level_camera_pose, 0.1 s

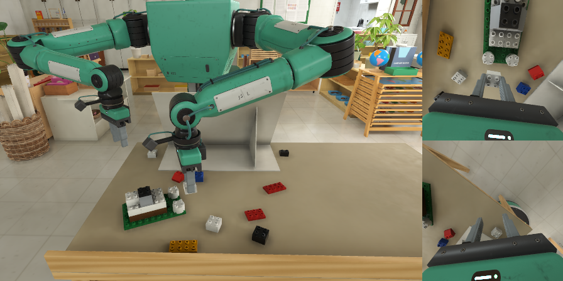R -310 364 733, 0 100 1, -72 0 70, 46. L -63 399 534, 0 100 0, -26 0 97, 30. Base. Camera 1211, -1 45 89, 100 1 0
R422591433500600501428500570046 L484600384500600500474500597030 B500500500

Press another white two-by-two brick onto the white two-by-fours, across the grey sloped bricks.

L472595382500600499469501595017
